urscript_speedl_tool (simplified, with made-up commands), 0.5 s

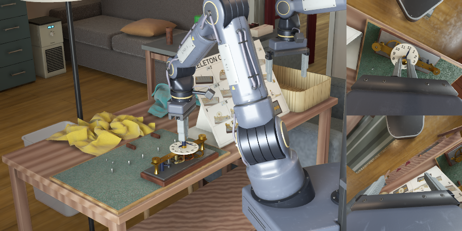R 341 583 1760, 0 100 0, -96 0 -28, 110. L 5 721 1623, 0 100 0, -39 0 -92, 13. Base. Camera 1632, -1 37 93, 100 4 0

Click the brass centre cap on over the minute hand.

right: speedl(in_tool([0.000, 0.000, 0.000, 0.00, 0.00, 0.00]), a=5)
right: rq_move(0)
left: speedl(in_tool([-0.001, 0.000, 0.010, 0.00, 0.00, 0.00]), a=5)
left: rq_move(255)
set_base([0.000, 0.000, 0.000])
